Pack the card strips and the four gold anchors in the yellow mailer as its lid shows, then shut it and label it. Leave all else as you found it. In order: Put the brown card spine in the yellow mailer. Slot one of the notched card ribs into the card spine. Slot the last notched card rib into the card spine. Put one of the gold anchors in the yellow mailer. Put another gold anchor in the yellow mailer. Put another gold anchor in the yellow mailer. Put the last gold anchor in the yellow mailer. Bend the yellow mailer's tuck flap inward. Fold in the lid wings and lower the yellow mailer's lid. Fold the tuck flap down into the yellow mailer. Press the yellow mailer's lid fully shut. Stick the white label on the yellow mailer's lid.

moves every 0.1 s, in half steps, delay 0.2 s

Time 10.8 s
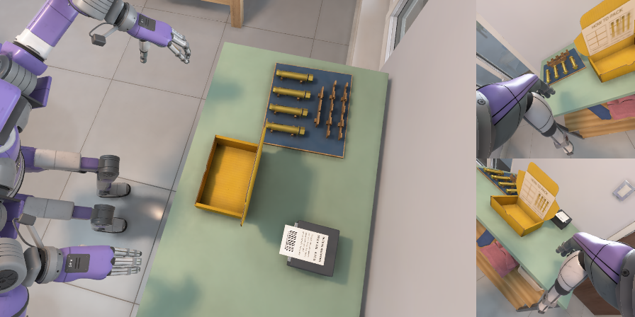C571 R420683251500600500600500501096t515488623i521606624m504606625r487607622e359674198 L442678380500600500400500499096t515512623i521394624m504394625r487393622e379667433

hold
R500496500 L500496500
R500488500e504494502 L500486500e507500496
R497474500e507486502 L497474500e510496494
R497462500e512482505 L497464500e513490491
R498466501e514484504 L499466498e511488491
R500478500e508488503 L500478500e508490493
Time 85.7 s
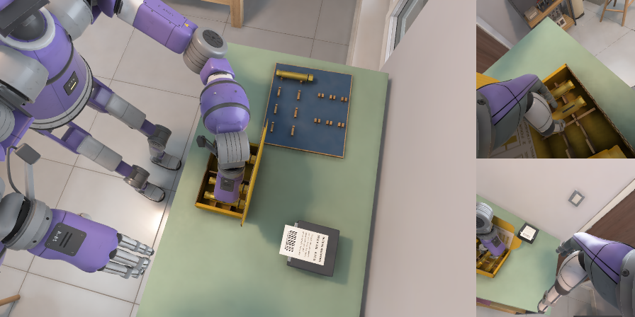C571 R442634257500600500592500460096t515488623i521606624m504606625r487607622e371635237 L484714300510595531524467591018t515476623i515431625m507455562r490457556e471669378

L510464573494500502500m499502507r500503507e524498577
L518482601494500502500m499501506r500501505
L521492606494498502500m500500505r500500504
L520496609494498502500m500500502
L520496609493498504500m500499502
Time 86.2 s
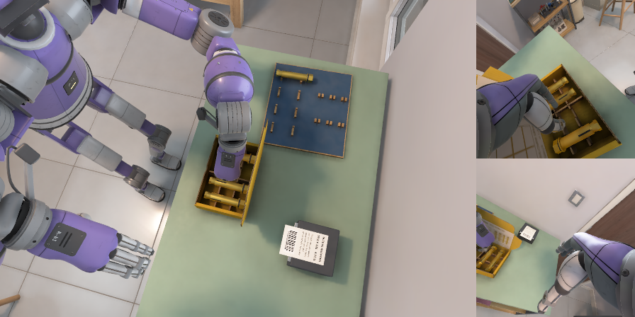C571 R442634257500600500592500460096t515488623i521606624m504606625r487607622e371635237 L485705315510596527524471593015t515475624i515432625m506457572r490460564e475667391

L520496609493500504500
L523498609495498504500
L528498606495498504500
L538498605494498502500
L553498597493500504500
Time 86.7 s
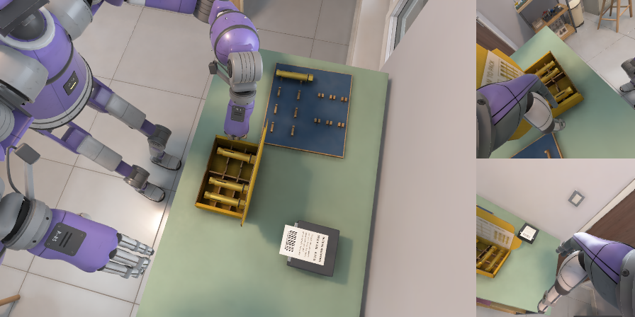C571 R442634257500600500592500460096t515488623i521606624m504606625r487607622e371635237 L491704343507597522523477595016t515475624i515432625m506456574r490460566e473668419

L565498584493500504500
L584500573494498502500
L592502561494498502500
L598502552493498501500
L596504549493498501500
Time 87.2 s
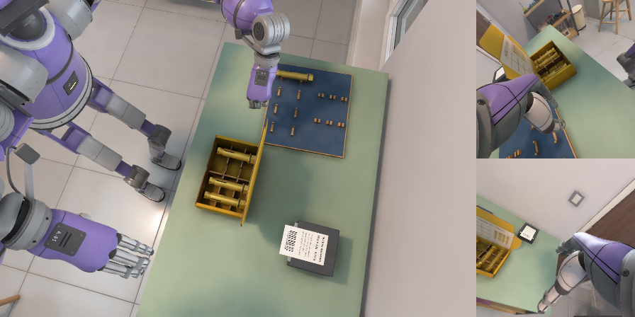C571 R442634257500600500592500460096t515488623i521606624m504606625r487607622e371635237 L507703365504599515523484596016t515475624i515432625m506456574r490460566e469664436

L595506555493498501500
L588510562493498501500
L575518575491498502500
L555526582489498502500
L532528573489498502500
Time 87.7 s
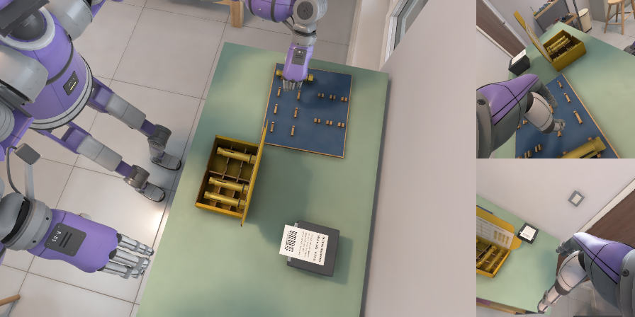C571 R442634257500600500592500460096t515488623i521606624m504606625r487607622e371635237 L531705379502600507522493597016t515475624i515432625m506456574r490460566e473661431

L517524562493498501500
L505514533497500500500
hold
L500500500
hold
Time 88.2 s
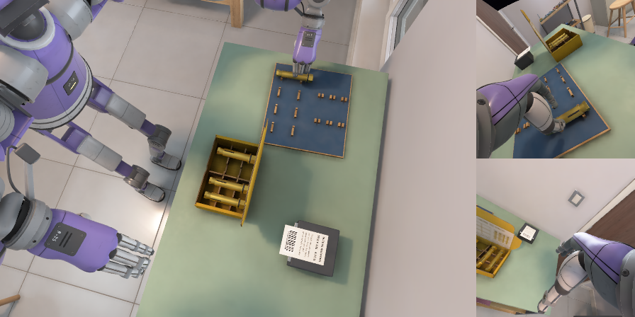C571 R442634257500600500592500460096t515488623i521606624m504606625r487607622e371635237 L537710393500600500521500598016t515475624i515432625m506456574r490460566e475659429

L501502502
L500514500
L500526500
L499532498
L500528500501500502500
L499526498
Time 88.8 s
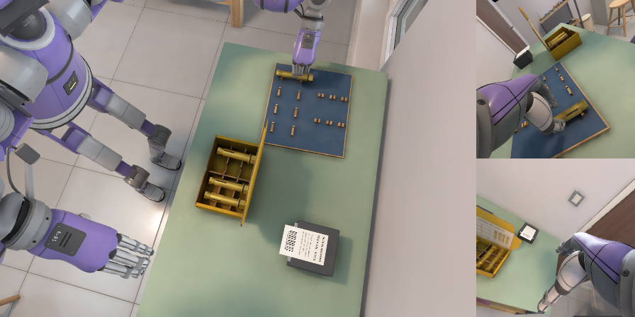C571 R442634257500600500592500460096t515488623i521606624m504606625r487607622e371635237 L537713393500600500521500598016t515475624i515432625m506456574r490460566e475660428

L500524500
L500516500
hold
hold
hold
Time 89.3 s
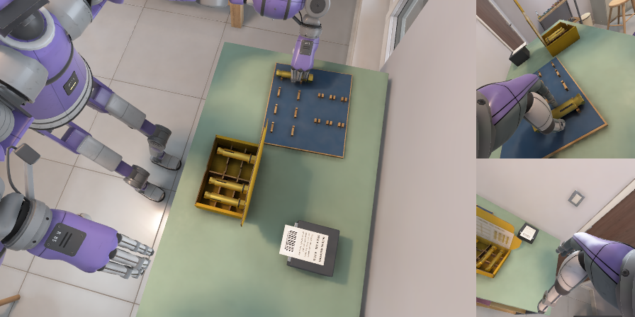C571 R442634257500600500592500460096t515488623i521606624m504606625r487607622e371635237 L537719393499600501521500598016t515475624i515432625m506456574r490460566e475661425

Lt500495500i500504500
hold
Lt500495500i500504500
Lt500496500i500504500
Lt499500500i499500500
Lt501489497i502511497m500500499r500500499
Lt502477491i504522491m500500497r500500497
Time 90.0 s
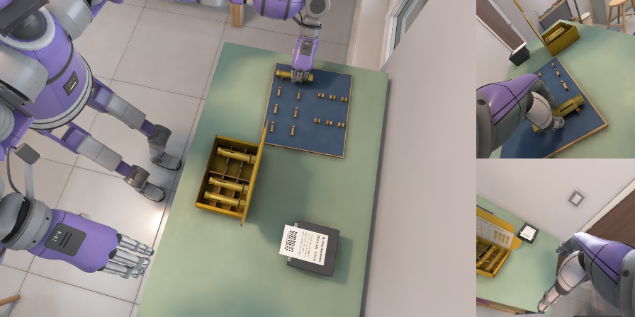C571 R442634257500600500592500460096t515488623i521606624m504606625r487607622e371635237 L537719393500600501521499598009t515470625i515435626m506456574r490460566e475661425

Lt504469486i506530486
Lt503470487m500500497r500500497
Lt503470487i505529487m500500497r500500497
Lm500500497
Lm500500497r500500497
L500486500
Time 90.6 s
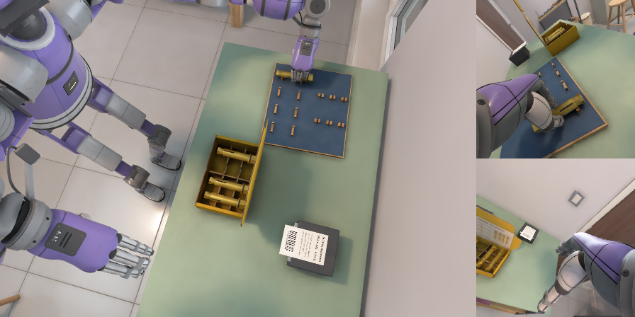C571 R442634257500600500592500460096t515488623i521606624m504606625r487607622e371635237 L537719393500600501521499598006t515468624i515437625m506456570r490460562e475661425

L500464500m500500497r500499497
L492440491499502498500e495484534
L473426475499506498500
L449436459497506500500m500500497r500499499
L427458447496506501500
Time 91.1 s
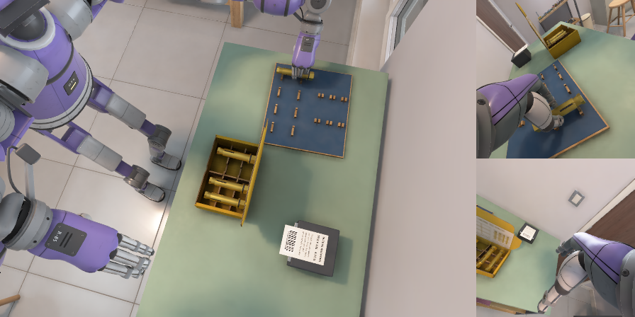C571 R442634257500600500592500460096t515488623i521606624m504606625r487607622e371635237 L537713393500600501521499598006t515468624i516437625m507456566r490459557e475660428

L413480443
L409490444494502502500m500499499r500499499
L406494444493500504500
L405494442493500504500e469508537
L412494438491500502500e478504527
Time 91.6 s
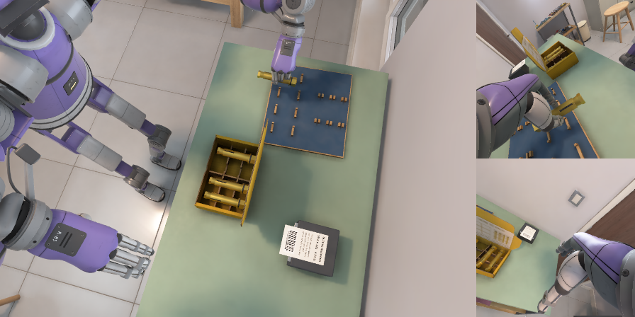C571 R442634257500600500592500460096t515488623i521606624m504606625r487607622e371635237 L519704380500600498525501597006t515468624i516437625m507456563r490458556e467663442

L416494430491500502500
L426496421490500504500
L440496412490500504500
L453500406488500505500
L465500401487500503500
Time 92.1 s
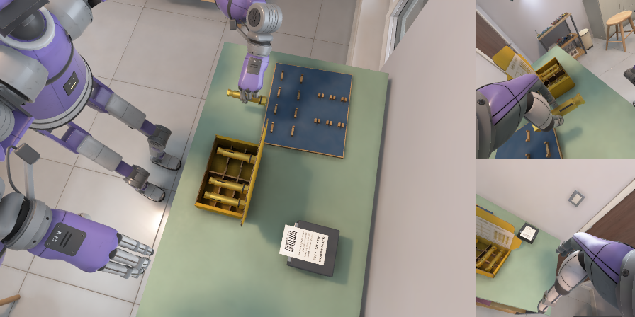C571 R442634257500600500592500460096t515488623i521606624m504606625r487607622e371635237 L496703363498600492525508596007t515468624i516437625m507455562r490457556e462666446

L473502399487500503500
L479504396489500502500
L485508394489500502500
L488512394489500502500
L491512410490500501500
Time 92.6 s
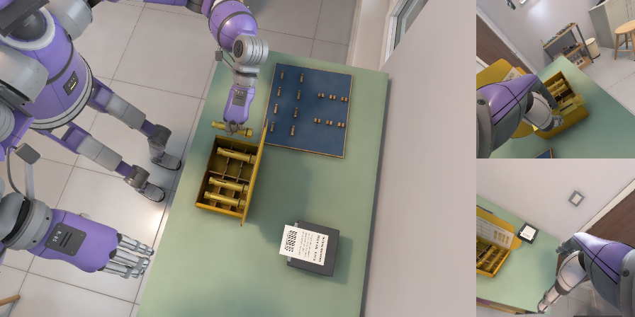C571 R442634257500600500592500460096t515488623i521606624m504606625r487607622e371635237 L487704337495598482524519595007t515468624i516437625m507455562r490457556e465675432

L494510426493500501500
L497506450
L499502477
hold
L500498503499500498500t505470487
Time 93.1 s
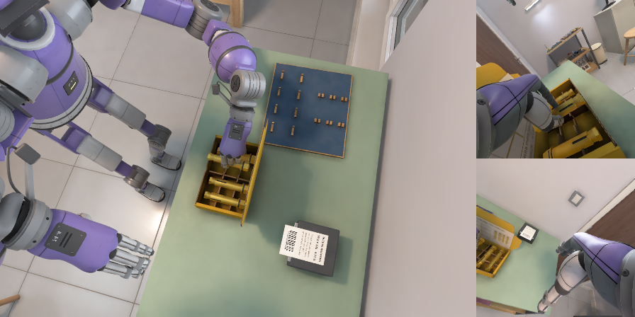C571 R442634257500600500592500460096t515488623i521606624m504606625r487607622e371635237 L484707315493597476524525594007t515468624i516437625m507455562r490457556e467680414

hold
L504506499499500498500
L515520495499500498500
L516530494500500497500
L510534496500500497500
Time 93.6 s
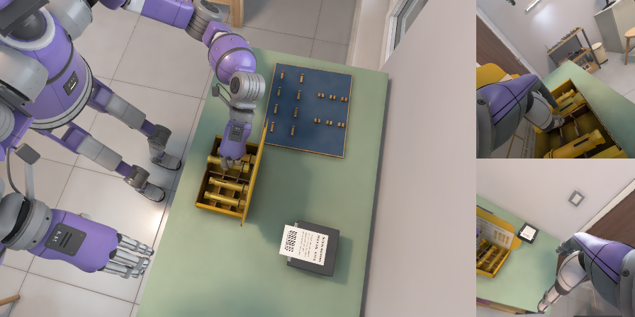C571 R442634257500600500592500460096t515488623i521606624m504606625r487607622e371635237 L485707315494597475525526593007t516468624i516437625m507455562r490457556e466681414

L503532500
L501526502e497504503
L500520500
L500518500
L500514500
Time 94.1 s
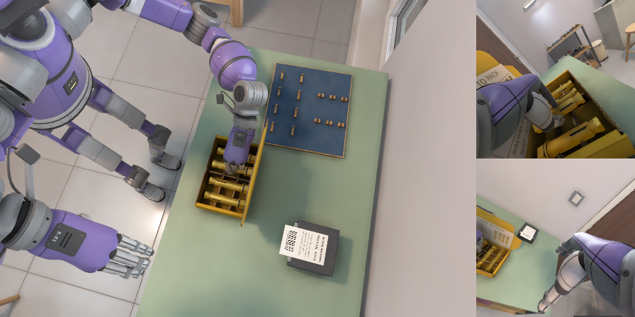C571 R442634257500600500592500460096t515488623i521606624m504606625r487607622e371635237 L487716314495597475525526593007t516468624i516437625m507455562r490457556e465683413

L500506500
hold
hold
hold
L500500500t501484495i502516495
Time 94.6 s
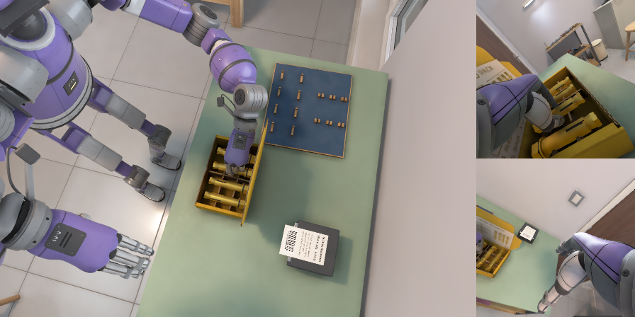C571 R442634257500600500592500460096t515488623i521606624m504606625r487607622e371635237 L487719314495597475525526593007t516468624i516437625m507455562r490457556e464683413

L500502500t501500500i500501500
Lt500501500i500499500
Lt500501500i500499500
Lt500501500i500498500
Lt500502500i500497500
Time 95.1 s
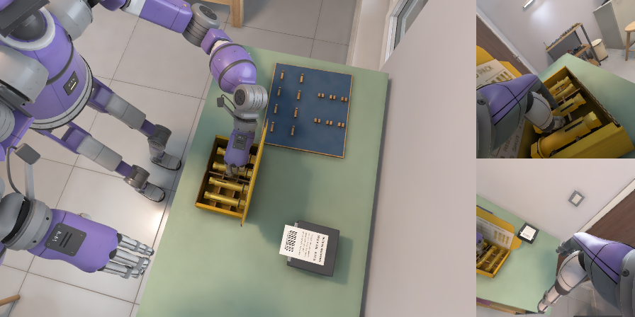C571 R442634257500600500592500460096t515488623i521606624m504606625r487607622e371635237 L487719314495597475525526593010t517471624i516436625m507455562r490457556e464684412

Lt500502499i500496500
hold
Li500496500
L500498500
L500486503i500496500
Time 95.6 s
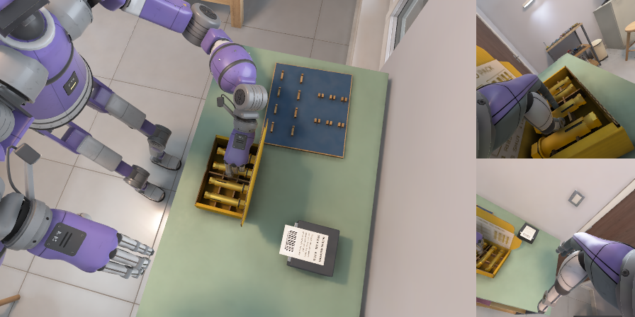C571 R442634257500600500592500460096t515488623i521606624m504606625r487607622e371635237 L487719314495597475525526593012t517472624i516434625m507455562r490457556e464683413

L501468507
L499448511t500502501i500499501m500501502r500501502
L495436512500496500500t499502501i499502501m500501506r500501505
L488434513503484500500r500503506
L481436511504472502500t499500500m500500506r500502506
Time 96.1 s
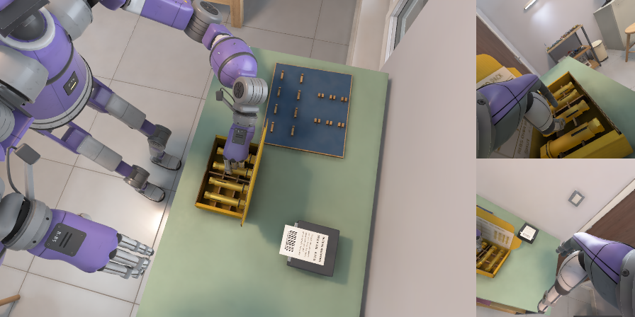C571 R442634257500600500592500460096t515488623i521606624m504606625r487607622e371635237 L487711315495597475525526593016t516474624i516430625m507456564r490458557e466682414

L479444510507466502500m500500506r500501505
L478452508507462502500r500500504
L478458506508462503500
L477460507508462503500m500500502
L480460507507462502500
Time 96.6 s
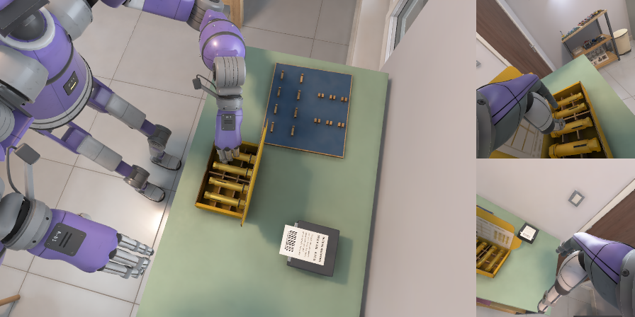C571 R442634257500600500592500460096t515488623i521606624m504606625r487607622e371635237 L482696318501598479499521598015t515474624i515432626m507456573r490460565e467678420

L480462507507464502500
L481466506507468502500
L487474503504478502500
L493486501503486500500
hold
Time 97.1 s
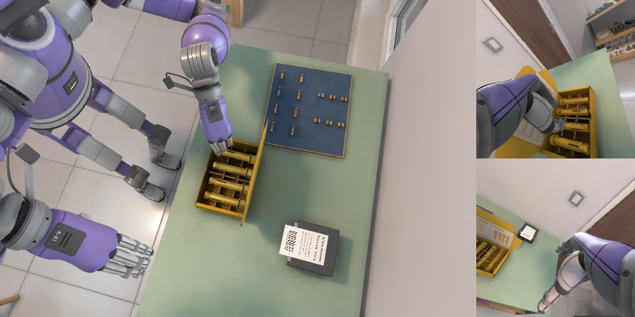C571 R442634257500600500592500460096t515488623i521606624m504606625r487607622e371635237 L478687320505599486469515594015t515474624i515432626m507457574r490460566e469676417

hold
L500500500
Lt500498500i500504500
L503506500500494500500t500496500i501506500
L507514499500484500500t500496500i501506500
L513522497500474500500t499496500
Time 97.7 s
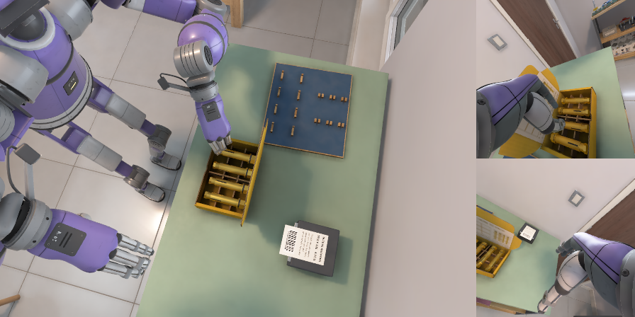C571 R442634257500600500592500460096t515488623i521606624m504606625r487607622e371635237 L477686320505599487465514593014t515474624i515433626m507456574r490460566e469676416

L517526496500468500500t500496500
L519530497500464500500t500497499i500505498m500500499
L519532497500462500500t500499500i499500500m499500500
L521532497500462500500t500499500
L520530496500462500500
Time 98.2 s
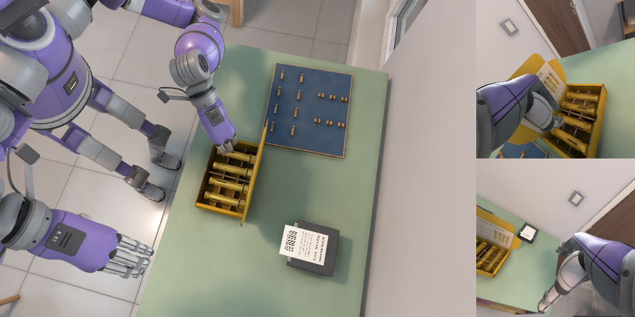C571 R442634257500600500592500460096t515488623i521606624m504606625r487607622e371635237 L481691320508599488445514582005t515468624i516440625m507456574r490460566e467680413

L519532497500462500500e489514475
L519532497500462500500
L520530496502462499500
L520532496502462499500
L520530496500464500500
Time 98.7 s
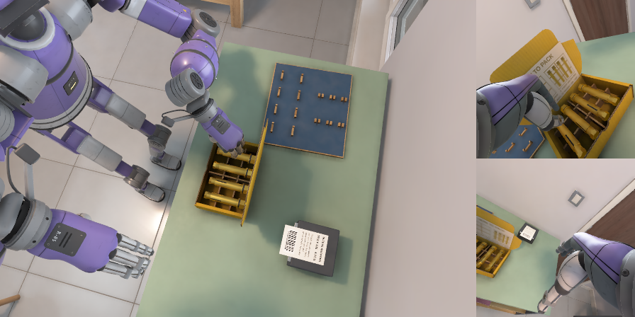C571 R442634257500600500592500460096t515488623i521606624m504606625r487607622e371635237 L486699319511599491420514559004t515467624i515439626m506456574r490460566e463685408

L519530497500466500500
L516524497500470500500
L511518498500476500500
L506510498
L502504499500496500500
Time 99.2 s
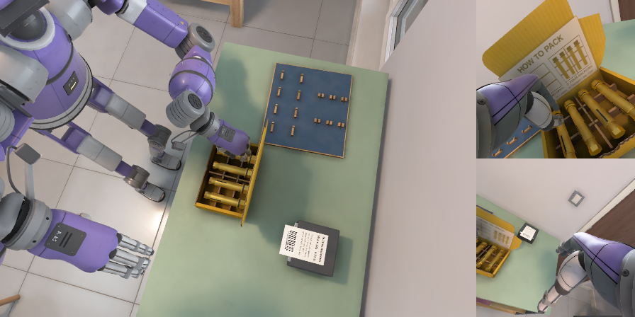C571 R442634257500600500592500460096t515488623i521606624m504606625r487607622e371635237 L491707318512599496406513531004t515467624i515439626m506456574r490460566e459689399

hold
hold
L506520498502500499500
L512538495
L510544496
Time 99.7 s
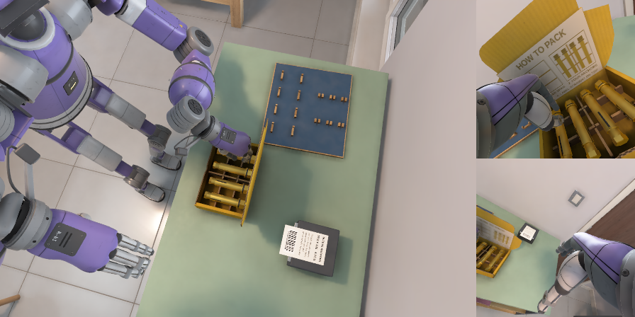C571 R442634257500600500592500460096t515488623i521606624m504606625r487607622e371635237 L492708318513599496404513525004t515467624i515439626m506456574r490460566e459690398

L506536498500500500500e497504505
L503534500
L501528502
L500518500
hold
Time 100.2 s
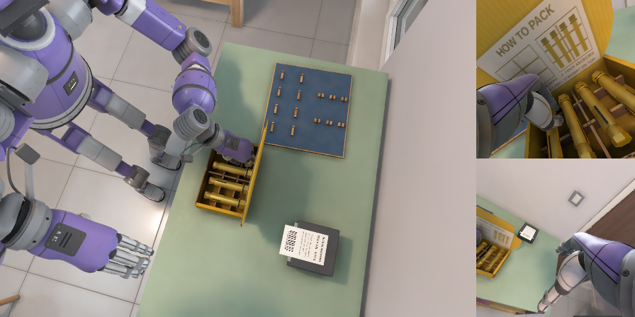C571 R442634257500600500592500460096t515488623i521606624m504606625r487607622e371635237 L494718317513599497404513525004t515467624i515439626m506456574r490460566e457691399

hold
hold
L500500500t500496501i501506500
hold
Lt500495500i501507500
Lt500494499i501506499
